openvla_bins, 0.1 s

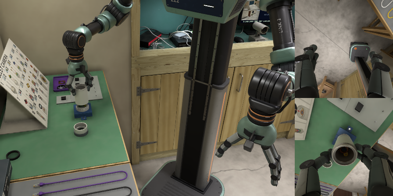R -299 -37 1291, -2 84 54, 69 -38 62, 49, tips 0 -33 145, 12 33 146, -12 33 146. L 258 173 750, -2 85 53, -82 -33 48, 126, tips 0 75 145, 12 -74 147, -12 -74 147. Base. Camera 1627, 3 -85 -53

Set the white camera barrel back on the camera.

128 130 129 128 128 128 70 128 128 128 128 128 128 128 128 128 128 128 128 128 128 128 255 128 128 128 128 128 128 128 128 128 128 128 128
